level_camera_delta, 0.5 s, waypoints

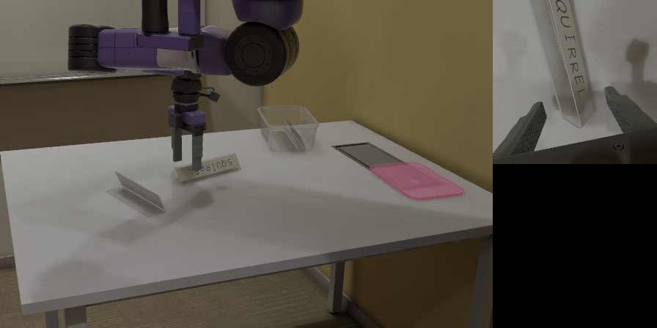R -144 592 1666, 0 100 0, 64 -1 -77, 79. Camera 645, 1 34 94, 100 -3 0

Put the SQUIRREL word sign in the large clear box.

R498542498500500500500
